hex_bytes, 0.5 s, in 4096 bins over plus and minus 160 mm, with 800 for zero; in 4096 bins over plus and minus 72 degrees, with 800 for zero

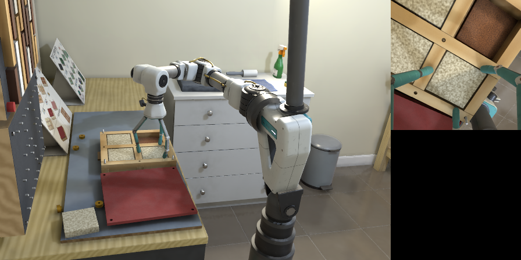R -112 715 1308, 0 100 0, 97 0 24, 108, tips 0 -58 200, 53 31 199, -53 31 199. Base. Camera 784, 3 43 90, 100 -7 0

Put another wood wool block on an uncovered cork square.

8027F58028008008005378007B180081B8148007B3824800800800800
